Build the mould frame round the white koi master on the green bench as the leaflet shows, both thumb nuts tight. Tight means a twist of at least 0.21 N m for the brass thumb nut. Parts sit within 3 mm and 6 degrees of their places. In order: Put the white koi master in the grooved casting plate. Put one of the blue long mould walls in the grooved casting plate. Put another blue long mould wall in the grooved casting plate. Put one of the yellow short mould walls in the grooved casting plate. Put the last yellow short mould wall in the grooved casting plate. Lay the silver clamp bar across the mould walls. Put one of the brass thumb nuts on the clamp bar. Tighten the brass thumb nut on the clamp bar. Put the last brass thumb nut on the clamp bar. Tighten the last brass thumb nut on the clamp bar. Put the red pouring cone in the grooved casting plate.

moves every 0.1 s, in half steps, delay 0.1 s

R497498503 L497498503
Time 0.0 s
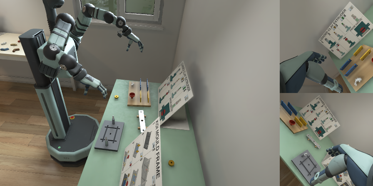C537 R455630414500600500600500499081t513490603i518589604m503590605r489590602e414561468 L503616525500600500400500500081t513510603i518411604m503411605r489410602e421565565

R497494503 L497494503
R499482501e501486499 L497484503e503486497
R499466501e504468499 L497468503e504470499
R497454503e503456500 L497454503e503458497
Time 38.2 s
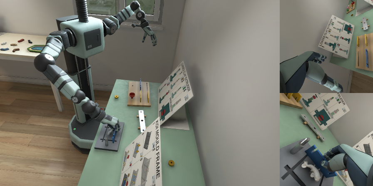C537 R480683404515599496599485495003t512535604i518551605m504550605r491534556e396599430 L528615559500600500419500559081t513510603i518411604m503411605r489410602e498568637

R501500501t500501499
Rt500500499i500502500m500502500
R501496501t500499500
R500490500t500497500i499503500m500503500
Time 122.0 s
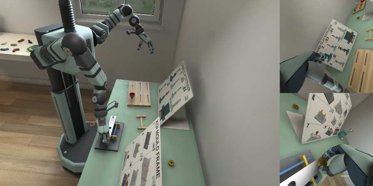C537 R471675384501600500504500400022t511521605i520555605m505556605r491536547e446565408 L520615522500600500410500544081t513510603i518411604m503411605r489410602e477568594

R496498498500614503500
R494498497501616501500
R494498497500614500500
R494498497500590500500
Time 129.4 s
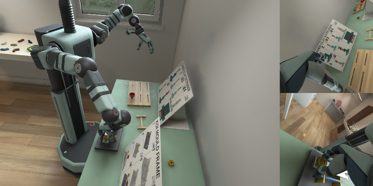C537 R471674383500600500412500547025t513520604i520558605m506559605r491534556e452588404 L520615522500600500410500544081t513510603i518411604m503411605r489410602e477568594

Rt501508498i499497499m500494498r500500497
Rt500506498i499498499
Rt500507498i499497499
R497498500500514500500t500507498i500496499r500500498
R497498500500534500500t501508499r500500498
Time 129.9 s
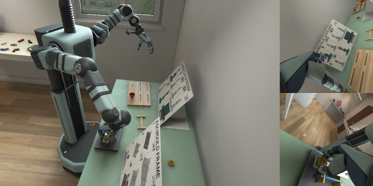C537 R471674384500600500413500550024t513522604i520558605m506558605r491534553e452588403 L520615522500600500410500544081t513510603i518411604m503411605r489410602e477568594

R496498498500562500500r500500498
R496498498500586500500t502508498i499495499m499494498r500500498
R496498498501600501500
R497496497501606501500t502509498m500494499r500501498
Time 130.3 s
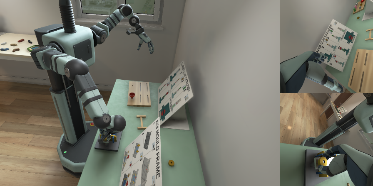C537 R471675384500600500453500588023t512522604i520558605m505558605r491534550e442585392 L520615522500600500410500544081t513510603i518411604m503411605r489410602e477568594

R499496499500606500500t502510498i499494499r500501498
R499496499500606500500t503511497i499493498m500493498
R499496499501606499500m500492497r500501498
R499496499500606500500e443452477
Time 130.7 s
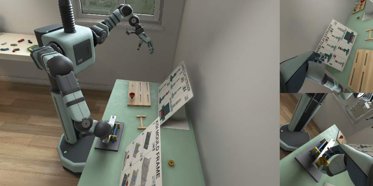C537 R471675384500600501526500596022t513523604i520558605m505558605r491535548e431577385 L520615522500600500410500544081t513510603i518411604m503411605r489410602e477568594

R499496499499606499500r500501499
R499496499499606499500t501510497i499492498
R497496497500606500500
R499496499500604500500
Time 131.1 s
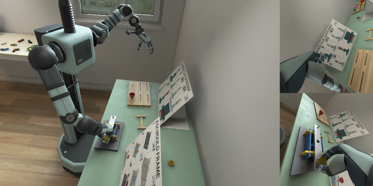C537 R471675384500600500586500551022t514523604i520558605m506557605r491536547e421567383 L520615522500600500410500544081t513510603i518411604m503411605r489410602e477568594

R499496499500604500500
R499496499500604500500t500511497m499495498
R500496497500600500500
R500496500499594499500
